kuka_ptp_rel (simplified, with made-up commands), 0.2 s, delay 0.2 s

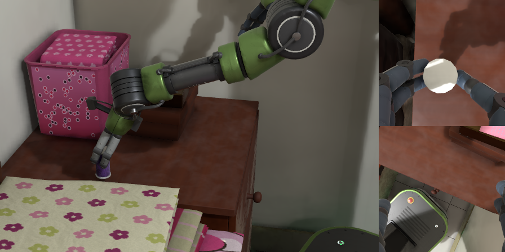R joints -23 -8 116 46 -104 68, 381 15 264, 25 29 -92, 76 -65 1, 126, tips 0 -75 146, 12 74 147, -12 74 147. L joints 28 11 60 49 -65 52, 567 384 72, 40 13 -91, 32 -95 0, 28, tips 0 22 145, 12 -23 146, -12 -23 146. Torso joints 638. Camera -257 1325 798, 47 -75 -47, -84 -54 0

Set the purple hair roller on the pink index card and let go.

R: PTP_REL {A1 0.00, A2 0.04, A3 -0.05, A4 0.00, A5 0.00, A6 0.01}
L: PTP_REL {A1 -4.82, A2 -1.03, A3 5.24, A4 -1.17, A5 -2.86, A6 3.96}
L: GRIP(13.8)
